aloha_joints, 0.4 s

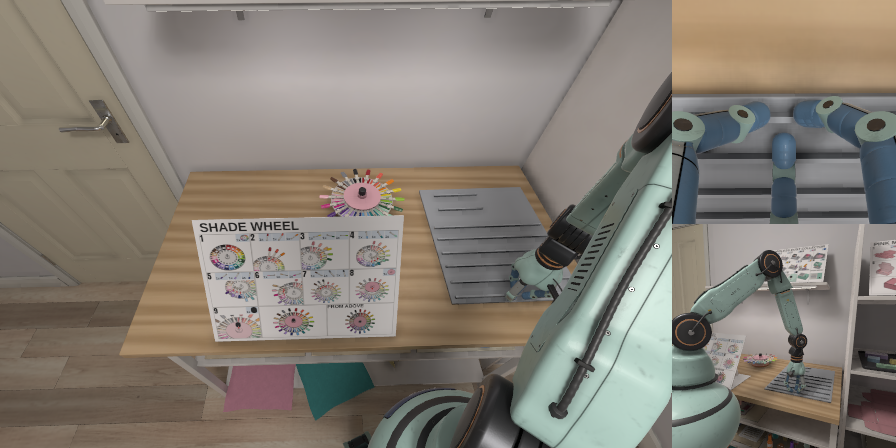R joints 56 41 117 11 20 -109, 229 -361 24, -1 1 -100, 73 68 0, 19, tips 0 -20 145, 16 7 144, -12 7 144. Torso joints 314. Base. Camera 40 186 741, 59 -20 -78, -33 -95 0
[0.974, 0.711, 2.045, 0.186, 0.356, -1.902, 0.13, 0.000, -0.020, 0.145, 0.016, 0.007, 0.144, -0.012, 0.007, 0.144, 0.314, 0.000, 0.000, 0.000]

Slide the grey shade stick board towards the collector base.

[0.921, 0.752, 1.927, 0.157, 0.424, -1.817, 0.17, 0.000, -0.021, 0.145, 0.017, 0.010, 0.146, -0.018, 0.010, 0.145, 0.314, 0.000, 0.000, 0.000]
